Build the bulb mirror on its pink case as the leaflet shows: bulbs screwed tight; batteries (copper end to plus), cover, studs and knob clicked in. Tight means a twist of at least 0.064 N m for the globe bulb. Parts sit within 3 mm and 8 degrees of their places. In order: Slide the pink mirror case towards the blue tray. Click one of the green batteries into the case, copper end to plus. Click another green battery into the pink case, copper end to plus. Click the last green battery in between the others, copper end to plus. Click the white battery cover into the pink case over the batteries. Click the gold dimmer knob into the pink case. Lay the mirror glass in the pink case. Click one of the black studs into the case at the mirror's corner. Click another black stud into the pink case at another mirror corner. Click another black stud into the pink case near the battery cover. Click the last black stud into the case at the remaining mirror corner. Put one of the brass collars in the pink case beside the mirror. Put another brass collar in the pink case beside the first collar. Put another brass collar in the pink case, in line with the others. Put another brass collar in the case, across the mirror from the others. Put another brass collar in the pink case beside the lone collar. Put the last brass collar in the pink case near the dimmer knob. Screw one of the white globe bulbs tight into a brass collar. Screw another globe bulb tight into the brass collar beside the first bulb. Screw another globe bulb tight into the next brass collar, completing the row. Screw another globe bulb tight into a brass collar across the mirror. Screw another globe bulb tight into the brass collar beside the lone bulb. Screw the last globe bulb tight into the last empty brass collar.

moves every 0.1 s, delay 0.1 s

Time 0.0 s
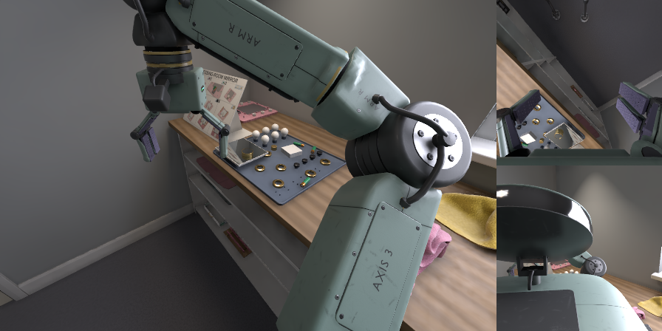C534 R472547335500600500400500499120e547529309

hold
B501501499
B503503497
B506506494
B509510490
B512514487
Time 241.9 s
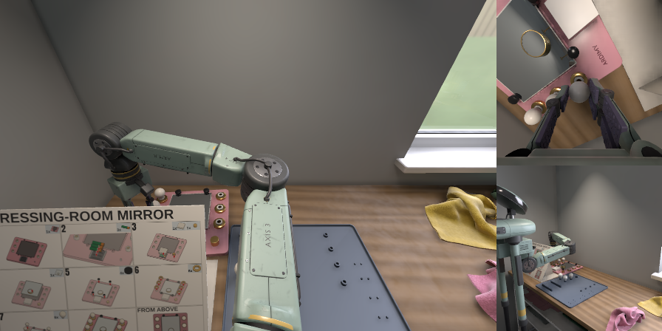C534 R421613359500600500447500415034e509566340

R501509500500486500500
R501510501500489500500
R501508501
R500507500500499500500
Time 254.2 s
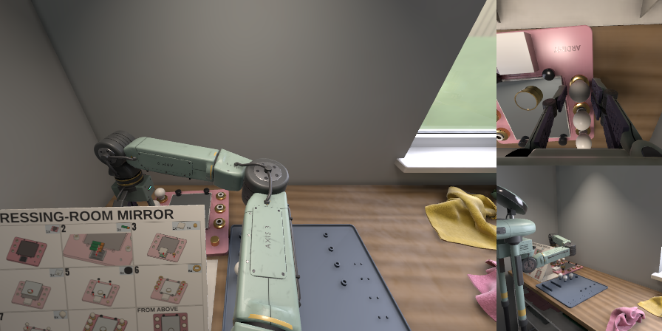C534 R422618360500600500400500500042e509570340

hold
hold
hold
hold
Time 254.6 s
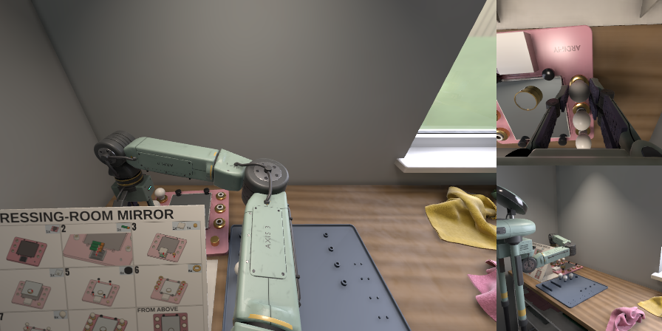C534 R422618360500600500400500500034e509569340

hold
R500500500500502500495
R500500500500519500500
R500500500500540500500
R500500500500554500500
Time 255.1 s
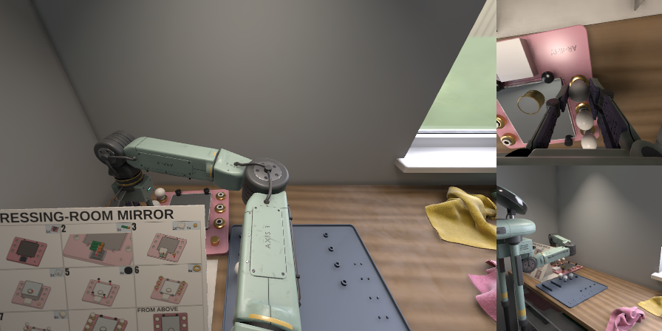C534 R422618360500600500404500528034e509569340

R500500500500556500500
R500500500500557500500e500498500
R500500500500557500500
R500500500500557500500
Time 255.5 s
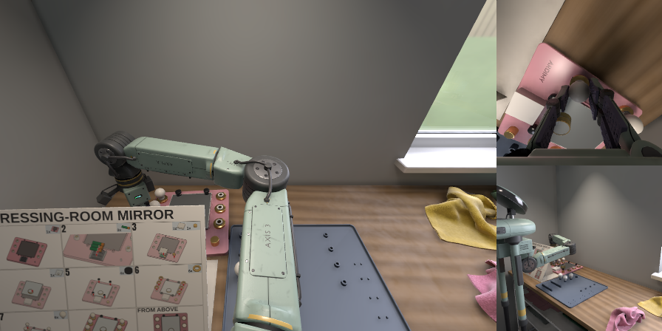C534 R422619360500600500445500584034e509568340

R500500500500558500500
R500500500500558500500
R500500500500557500500
R500500500500557500500
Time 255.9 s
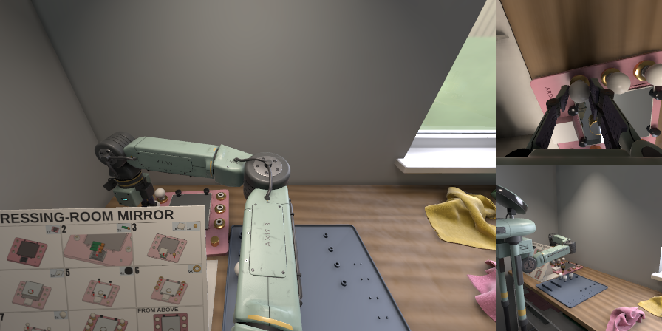C534 R422619359500600500525500597034e510565340

R500500500500556499500
R500500500500557500500
R500500500500558500500
R500500500500557500500
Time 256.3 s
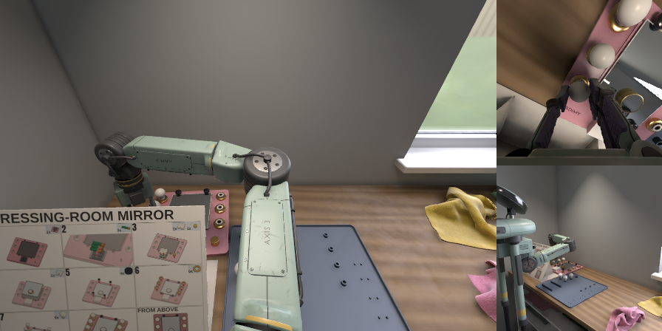C534 R422619359500600500592500539034e510561339

R500500500500557500500
R500500500500557500500
R501500500500557500500e499493498
R501500500500557500500
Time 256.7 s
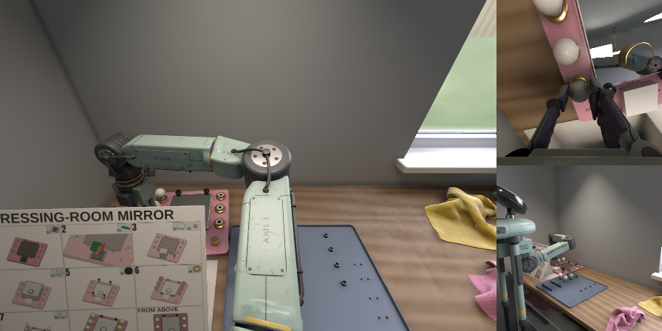C534 R421619359500600500595500469034e509557338

R501500500499558500500
R500500500500557500500
R500500500500555500510
R501500500500539500508
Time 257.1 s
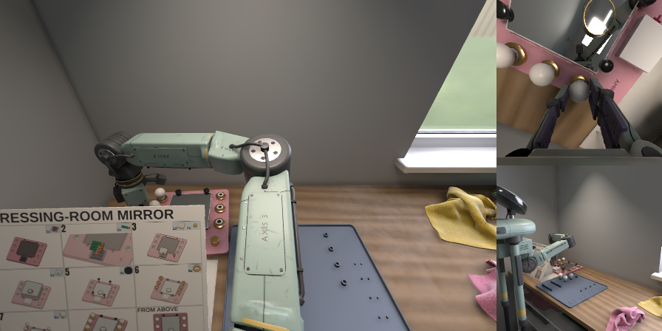C534 R421619360500600500542500409034e509553337

R501500500500518500500
hold
R499500500500499500500
R499500500500480500500
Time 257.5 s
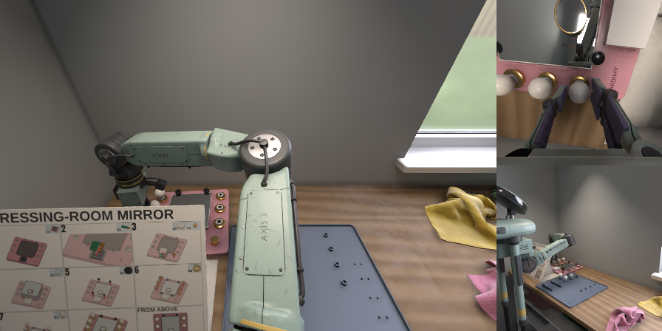C534 R422619360500600500517500402042e509551336

R500500500500457500500
R501500500500444500500
R500500500500440500500
R500500500500440500500
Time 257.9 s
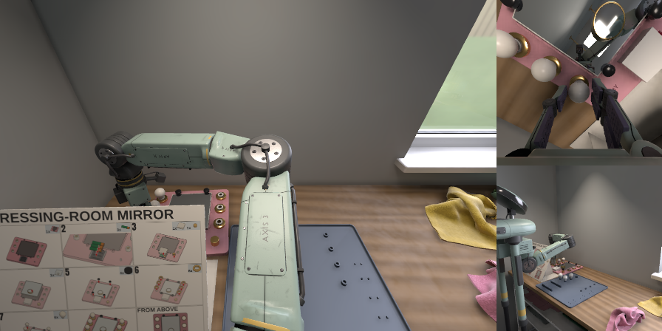C534 R422619359499600500577500436042e510555337

R500500500500439500500
R500500500500440500500
R500500500501440500500
R500500500501439500500
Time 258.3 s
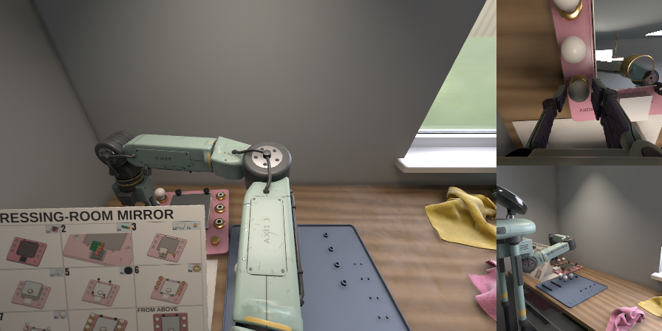C534 R422619359500600500598500519042e510559338

R500500500500441500500
R500500500500440500500e499513503
R500501500500439500500
R500500500500441500500
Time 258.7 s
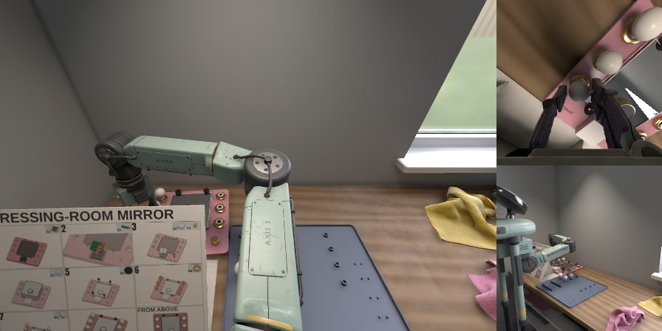C534 R422619360500600500550500586042e510564339

R500500500500440500500
R500500500500441500500
R500500500500439500500
R500500500500439500500
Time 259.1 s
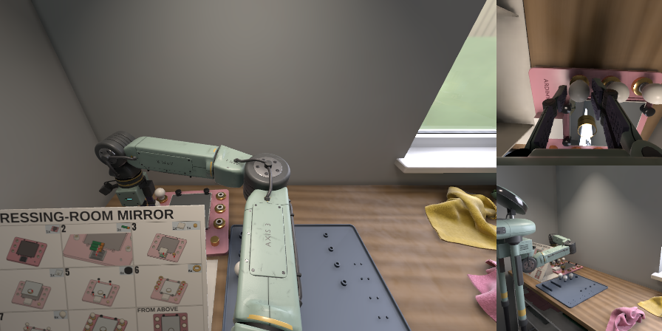C534 R422619360500600500477500597042e510566340

R500500500501441500500
R500500500501441500500
R500500500500439500500
R500500500500440500500
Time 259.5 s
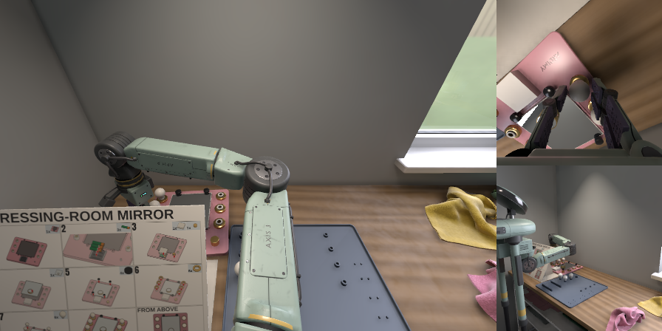C534 R422619360500600500412500547042e509568340

R500501500500441500489
R500500500500460500500
R500500500500482500500
hold
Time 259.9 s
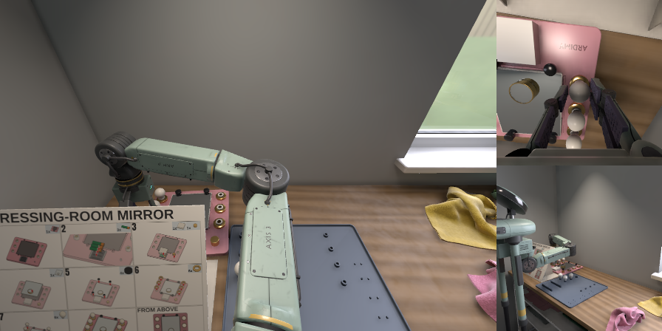C534 R422619360500600500402500480035e509570340

R500500500500501499500
R500500500500519499500
R500500500500541500495e500500500
R500500500500553500500
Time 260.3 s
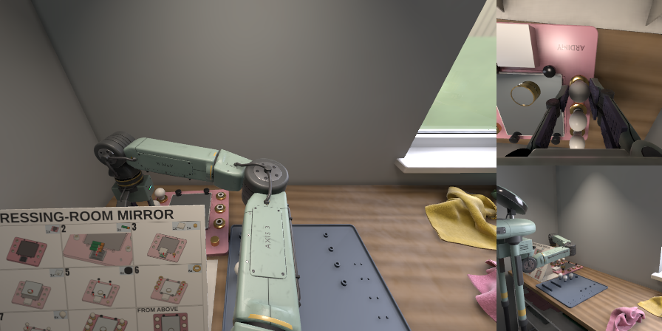C534 R422619360500600500400500497034e509570340

R500500500500556500500
R500500500500558500500
R500500500500558500500
R500500500500558500500
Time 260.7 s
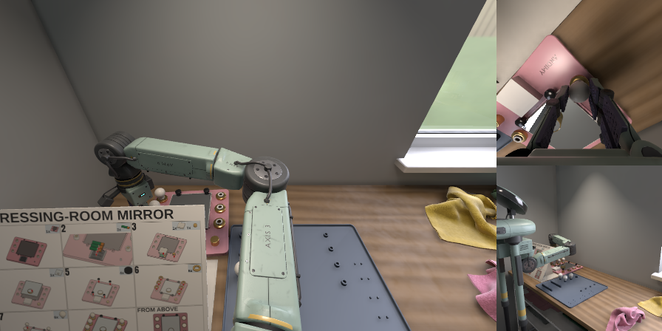C534 R422619359500600500429500571034e509568340

R500500500500557500500
R500500500500556500500
R500500500500557500500e501495499
R500500500500558500500
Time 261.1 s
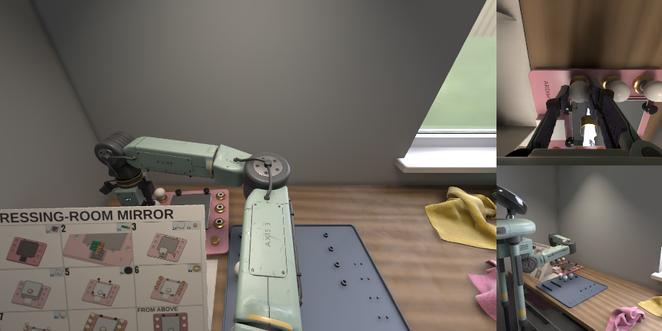C534 R422619359500600500503500600034e509565340

R500500500500558500500
R500500500500556500500
R500500500500558500500
R500500500500557500500
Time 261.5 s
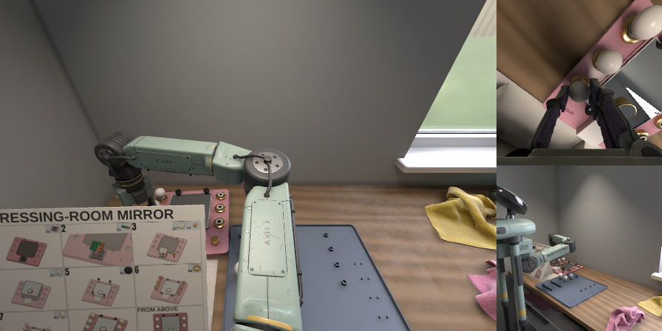C534 R421619359500600500575500566034e510562339

R501500500500558500500e500494499
R501500500500557500500
R501500500499557500500
R500500500500558500500
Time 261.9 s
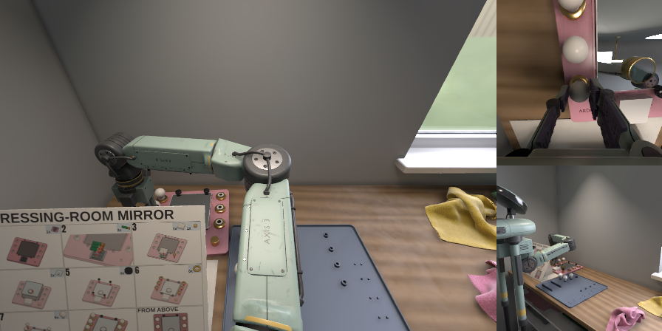C534 R422619359500600500599500488034e510560338

R500500500500557500500
R500500500500556500500
R501500500500556500500
R501500500500539500500
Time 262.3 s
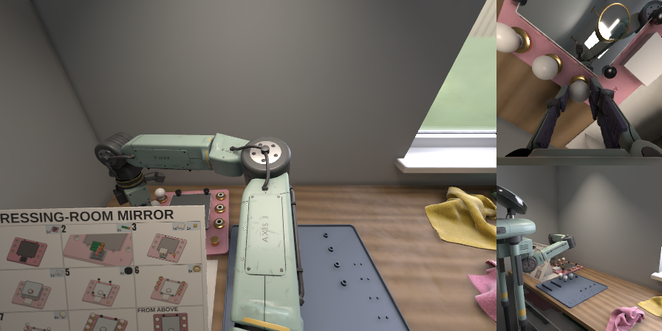C534 R421619360500600500560500420034e509555337

R500500500500518500500
R500500500
hold
R500500500500501500510
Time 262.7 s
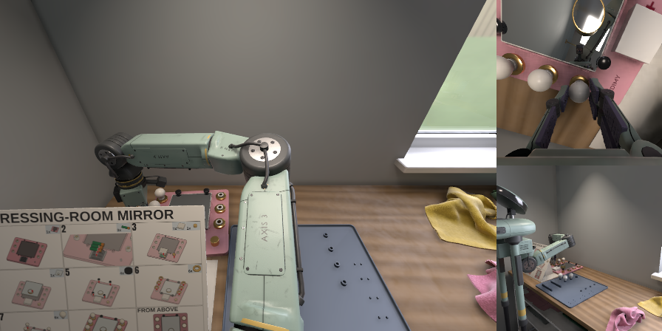C534 R422619360500600500538500408034e509553337

hold
hold
hold
hold
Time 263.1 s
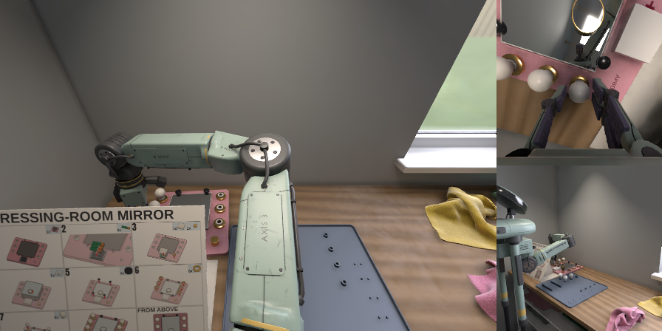C534 R422619360500600500537500407045e509553336

hold
R500490500500499500500
R502479500500496500500
R512470499500486500500
R524470499500474500500
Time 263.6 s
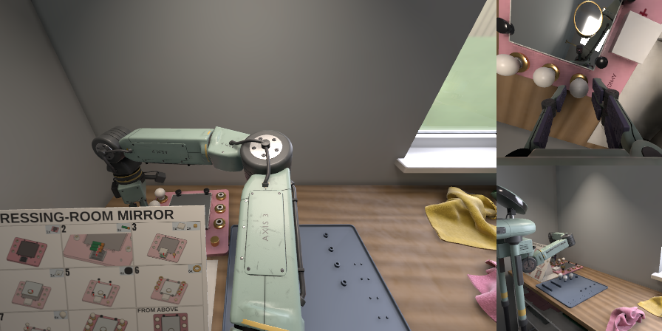C534 R422614359500600500542500409045e509551336

R535478498500464500500e533500494
R542487497500457500500
R551495497499455499500
R558498496499454499500
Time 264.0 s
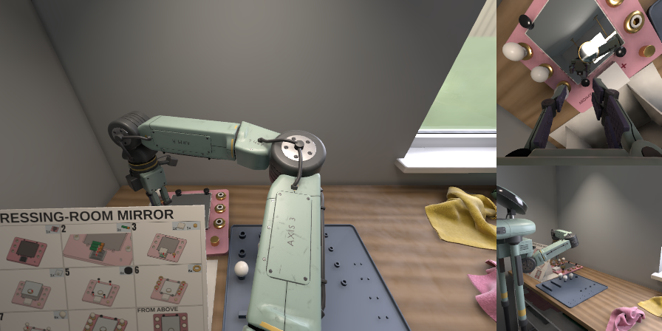C534 R437605358499600501582501443045e522550333

R562499494500454499500
R563500491500454500500
R564500489499454500500e554521474
R563501486499455499500e551520470
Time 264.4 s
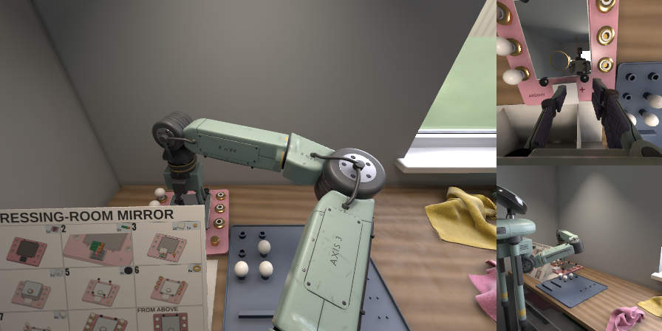C534 R466605355499600500599501513045e550557323

R562501483500455499500e549507461
R560501480500455499500e546496454
R557501479499455499500e542498452
R554502479499455499500e537502452
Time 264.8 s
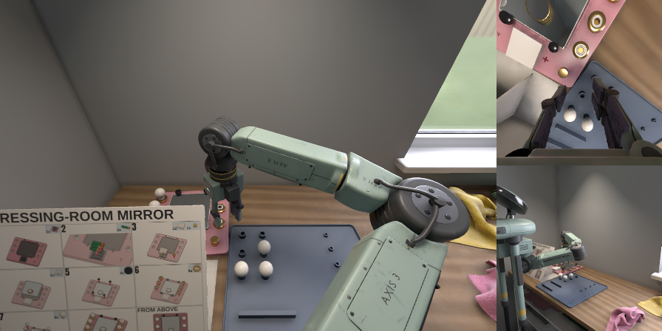C534 R488605348500600501577500564045e566559310

R548506481499457499500e530505456
R540509484499463499500e524503460
R530516487499477500500e516497466
R522520491499491500500
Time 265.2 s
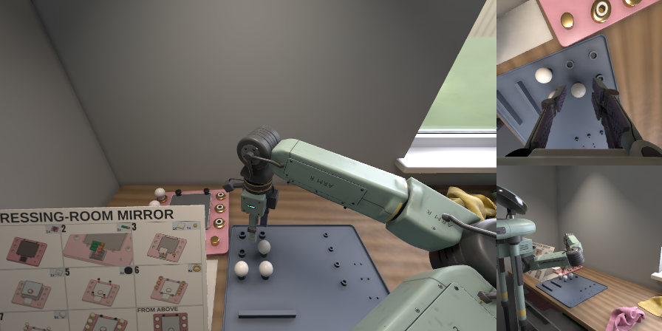C534 R507608341500600500530500595045e579561291

R512514495
R504505498500500499500
R500500500
hold
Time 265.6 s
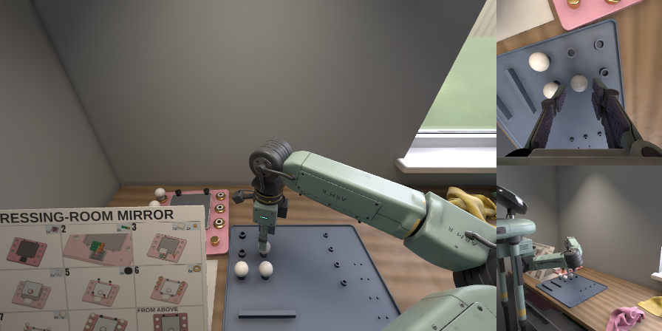C534 R512613339500600500526500596045e583561284

hold
hold
R500513500
R500525500
R500526500
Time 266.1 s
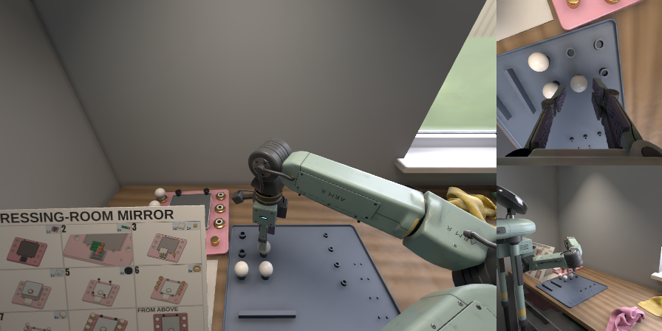C534 R512614339500600500526500596045e583562284

R500518500500500500487
R500508500
hold
R500500500
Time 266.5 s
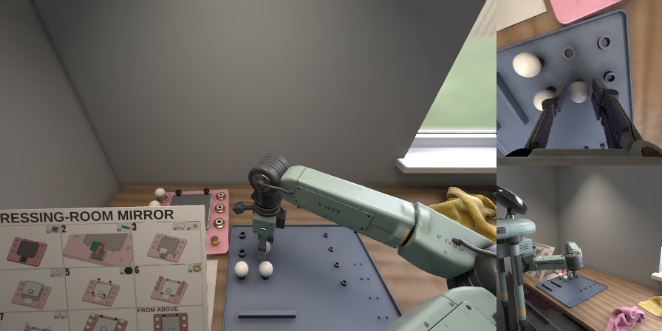C534 R512623339500600500527500596038e583566285

hold
R500500500500500500495
hold
hold
